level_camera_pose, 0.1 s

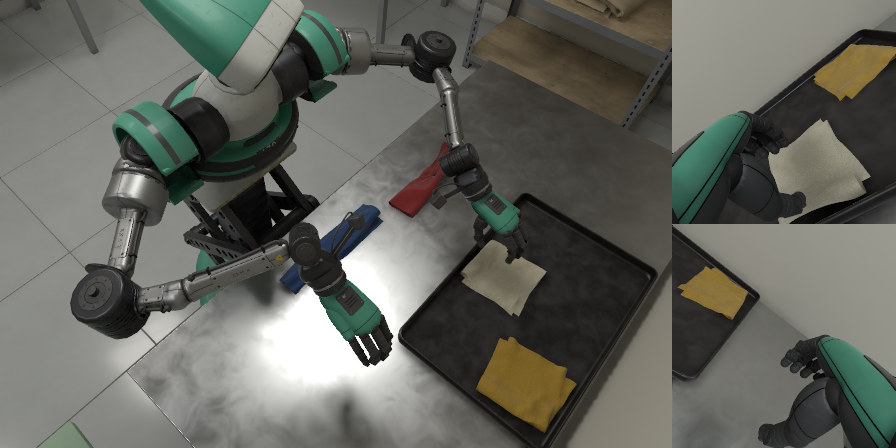R 49 867 366, 6 100 -6, 73 -9 -68, 73, tips 15 3 124, 21 90 125, 4 91 125, -12 91 122, -27 89 109. L 350 962 602, 17 97 -18, -71 24 66, 57, tips 15 -11 124, 21 -83 126, 4 -83 125, -13 -84 122, -28 -86 110. Base. Camera 1042, 0 82 57, 100 0 0
R512717342506600494573491432073t500500500i500500500m500500500r500500500l500500500 L587741400517597482429524566057t500500500i500500500m500500500r500500500l500500500 B500500500

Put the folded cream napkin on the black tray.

Rl499504499 L588739400514598485429520567062t500503500i500498500m500497500r500498500l501499500
